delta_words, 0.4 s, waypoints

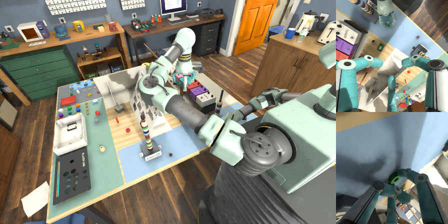R 169 848 654, -62 75 22, -71 -66 25, 35, tips 0 28 103, 20 11 148, -23 11 149. L 58 487 689, 0 100 0, 0 0 -100, 44, tips 0 31 132, 26 -15 132, -26 -15 132. Base. Camera 857, -4 70 71, 100 5 0

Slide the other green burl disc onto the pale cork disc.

R right 10 up 60 close 14i491498497m506499498 L near 1 ccw 1t500500500i500500500m500500500 B500500500
